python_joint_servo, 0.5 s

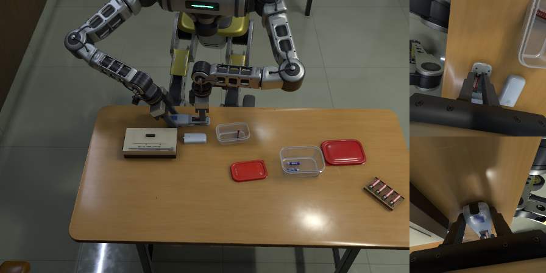R joints 60 46 -82 113 82 -62 -37, 360 -68 537, -7 47 -88, -99 -15 0, 48. L joints 71 23 -89 113 71 -90 8, 338 33 552, 0 0 -100, 99 16 0, 17. Torso joints 105. Base. Camera 1411 231 1755, -63 -11 -77, -16 99 -1
right.servo_j([1.047, 0.795, -1.423, 1.970, 1.431, -1.089, -0.641])
right.gripper.move(0.048)
left.servo_j([1.233, 0.406, -1.558, 1.964, 1.241, -1.574, 0.143])
left.gripper.move(0.017)
torso.move(0.105)
base.move(0.000, 0.000, 0.000)

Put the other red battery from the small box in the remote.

right.servo_j([1.046, 0.795, -1.424, 1.970, 1.427, -1.088, -0.640])
right.gripper.move(0.038)
left.servo_j([1.264, 0.431, -1.525, 1.978, 1.285, -1.600, 0.133])
